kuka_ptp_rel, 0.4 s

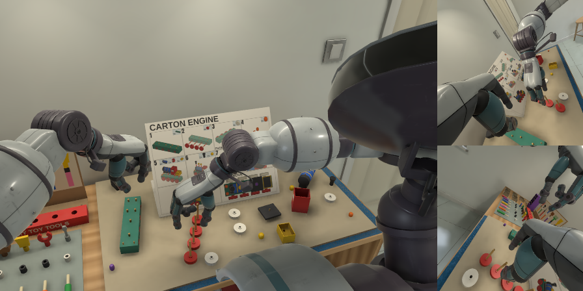R joints 105 28 -86 112 75 -51 4, 589 163 110, 1 7 -100, 17 98 7, 31, tips 21 24 155, 23 95 158, 8 56 110. L joints 98 77 -60 118 101 -59 -21, 635 298 254, 9 -5 -99, -53 84 -9, 12, tips 21 -35 153, 24 -80 155, 9 -55 93. Torso joints 418. Base. Camera -66 326 822, 78 -28 -56, -33 -94 2

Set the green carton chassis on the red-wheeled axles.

R: GRIP(118.9)
R: SET_thumb({thumb_x 0.6, thumb_y -20.0, thumb_z -3.0})
R: SET_index({index_x 7.5, index_y 20.1, index_z -3.3})
R: SET_middle({middle_x 2.4, middle_y 54.0, middle_z 21.7})
